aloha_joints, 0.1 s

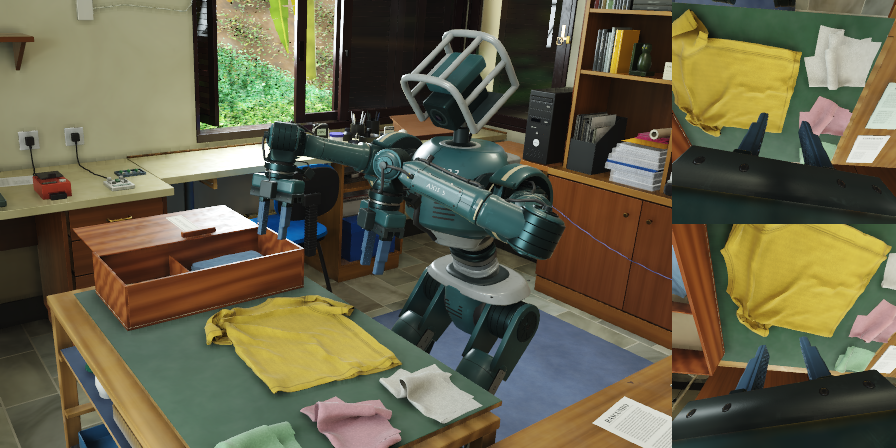R joints 104 19 -84 78 94 -94 37, 538 -53 270, 18 7 -98, -39 92 0, 44. L joints 100 46 -78 111 96 -101 56, 436 173 251, 16 -2 -99, 17 98 0, 44. Torso joints 344. Base. Camera 1245 1151 764, -56 -76 -32, -81 58 3
[1.739, 0.798, -1.354, 1.937, 1.670, -1.756, 0.979, 0.40, 1.814, 0.337, -1.467, 1.360, 1.638, -1.641, 0.639, 0.40, 0.344, 0.000, 0.000, 0.000]

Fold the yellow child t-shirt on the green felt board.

[1.709, 0.822, -1.348, 1.846, 1.641, -1.730, 0.708, 0.40, 1.786, 0.353, -1.460, 1.445, 1.644, -1.615, 0.572, 0.40, 0.344, 0.000, 0.000, 0.000]
